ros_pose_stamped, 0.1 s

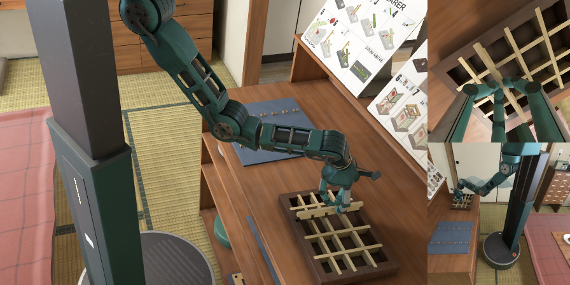R 376 -448 827, -4 -15 -99, -100 -3 5, 3, tips 0 -6 152, 14 8 152, -6 3 151. Base. Camera -449 -806 1724, 53 56 -64, 75 -66 4
pose: {position: {x: 0.3762, y: -0.4479, z: 0.8268}, orientation: {x: 0.715, y: -0.694, z: 0.036, w: 0.067}}
gripper: {position: 0.0026}
thumb: {thumb_x: 0.0000, thumb_y: -0.0057, thumb_z: 0.1517}
index: {index_x: 0.0144, index_y: 0.0083, index_z: 0.1520}
middle: {middle_x: -0.0057, middle_y: 0.0033, middle_z: 0.1511}
base: {forward: 0.0000, left: 0.0000, turn_left: 0.000}

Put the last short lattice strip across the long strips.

pose: {position: {x: 0.3762, y: -0.4481, z: 0.8257}, orientation: {x: 0.717, y: -0.692, z: 0.039, w: 0.070}}
gripper: {position: 0.0226}
thumb: {thumb_x: 0.0000, thumb_y: 0.0175, thumb_z: 0.1363}
index: {index_x: -0.0150, index_y: -0.0086, index_z: 0.1301}
middle: {middle_x: 0.0210, middle_y: -0.0120, middle_z: 0.1275}
